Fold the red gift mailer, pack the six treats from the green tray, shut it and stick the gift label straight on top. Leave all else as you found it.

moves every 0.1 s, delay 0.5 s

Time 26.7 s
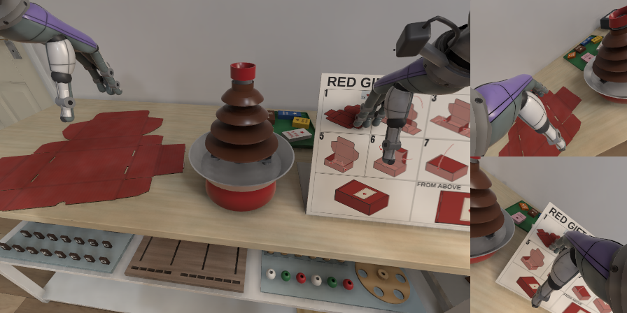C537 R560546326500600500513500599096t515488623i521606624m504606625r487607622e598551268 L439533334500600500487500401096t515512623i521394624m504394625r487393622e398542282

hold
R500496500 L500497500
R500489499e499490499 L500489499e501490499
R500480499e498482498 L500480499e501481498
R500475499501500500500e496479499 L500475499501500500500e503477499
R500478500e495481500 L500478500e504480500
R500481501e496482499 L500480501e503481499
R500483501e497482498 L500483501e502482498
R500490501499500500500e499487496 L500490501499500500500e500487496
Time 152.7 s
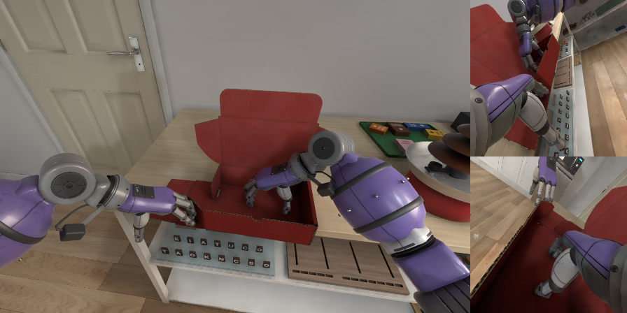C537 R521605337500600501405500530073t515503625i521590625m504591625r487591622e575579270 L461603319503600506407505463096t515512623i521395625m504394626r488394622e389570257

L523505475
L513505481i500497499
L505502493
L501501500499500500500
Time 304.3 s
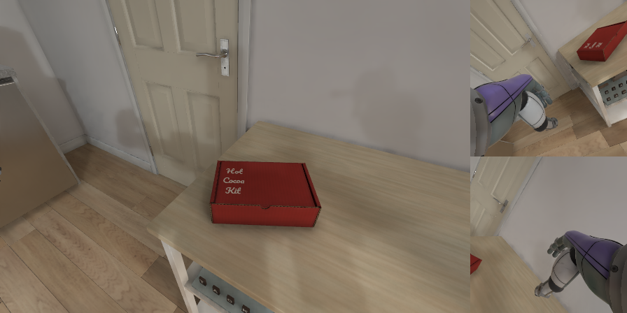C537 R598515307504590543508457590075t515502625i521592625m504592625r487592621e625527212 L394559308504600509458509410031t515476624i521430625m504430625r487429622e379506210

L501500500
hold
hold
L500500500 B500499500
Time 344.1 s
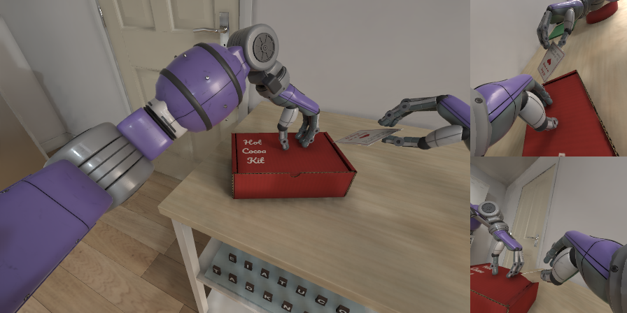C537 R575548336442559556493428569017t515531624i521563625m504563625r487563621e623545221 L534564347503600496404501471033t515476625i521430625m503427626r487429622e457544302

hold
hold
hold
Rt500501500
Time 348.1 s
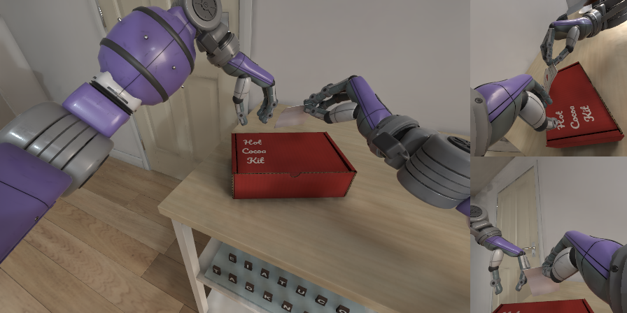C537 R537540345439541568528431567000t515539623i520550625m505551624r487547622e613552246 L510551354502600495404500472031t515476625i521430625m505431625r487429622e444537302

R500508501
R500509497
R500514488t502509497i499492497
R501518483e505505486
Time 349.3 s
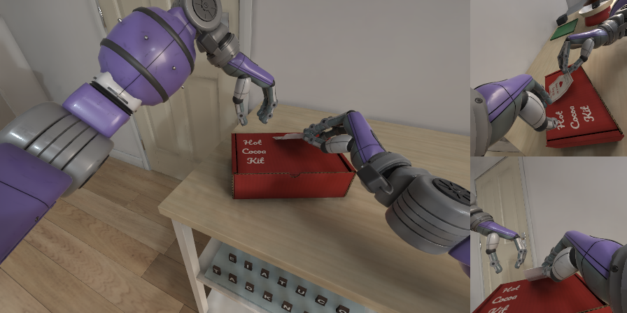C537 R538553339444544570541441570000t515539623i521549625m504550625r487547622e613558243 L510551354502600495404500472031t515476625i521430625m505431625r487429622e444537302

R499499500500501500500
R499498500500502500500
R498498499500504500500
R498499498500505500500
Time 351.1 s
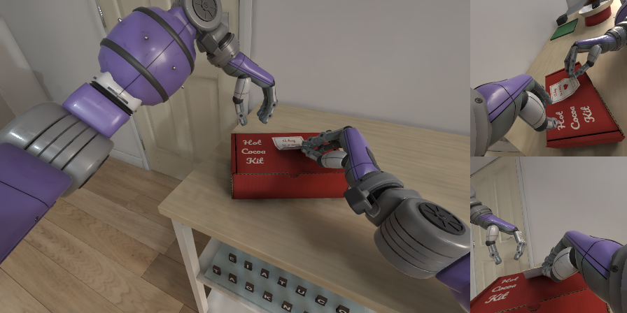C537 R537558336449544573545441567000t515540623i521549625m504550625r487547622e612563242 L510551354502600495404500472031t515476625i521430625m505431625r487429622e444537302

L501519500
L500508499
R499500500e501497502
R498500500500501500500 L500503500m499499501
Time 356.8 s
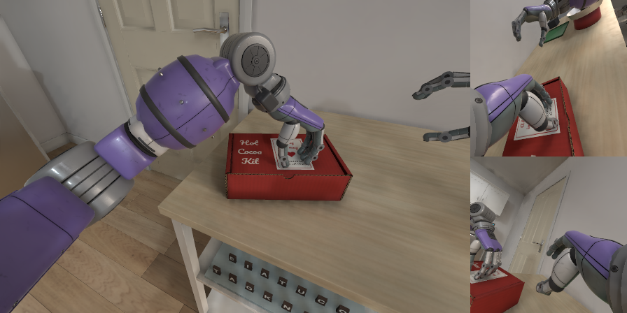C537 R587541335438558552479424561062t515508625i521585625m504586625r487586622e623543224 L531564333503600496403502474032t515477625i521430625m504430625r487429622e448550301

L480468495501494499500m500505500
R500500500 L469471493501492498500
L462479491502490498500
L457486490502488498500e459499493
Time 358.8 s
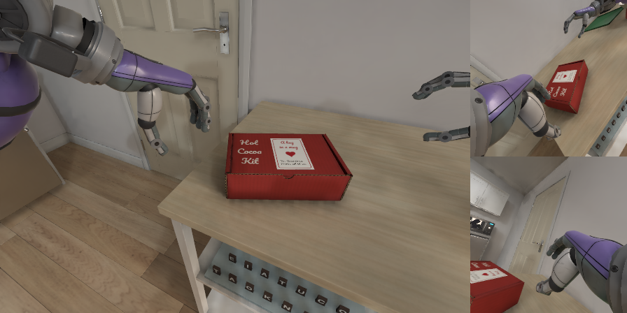C537 R587541335438558552480424561062t515508625i521585625m504586625r487586622e623543224 L479543321511599510429515432063t515493624i521415625m504414625r487415622e401547284

hold
hold
hold
hold
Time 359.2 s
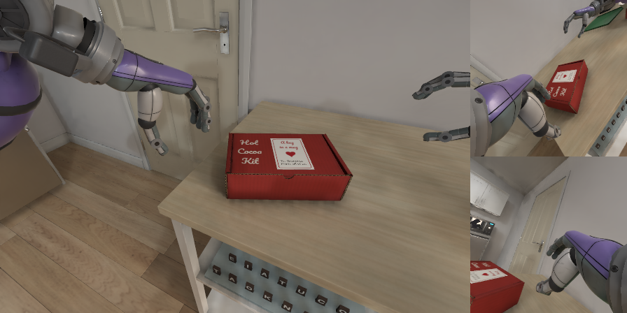C537 R587541335438558552480424561062t515508625i521585625m504586625r487586622e623543224 L479543321510599510428514432063t515493624i521415625m504414625r487415622e402547284

hold
hold
hold
hold
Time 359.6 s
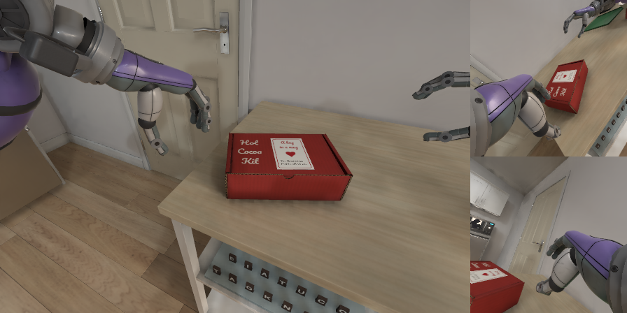C537 R587541335438558552480424561062t515508625i521585625m504586625r487586622e623543224 L479543321510599510428514432063t515493624i521415625m504414625r487415622e402547284

done
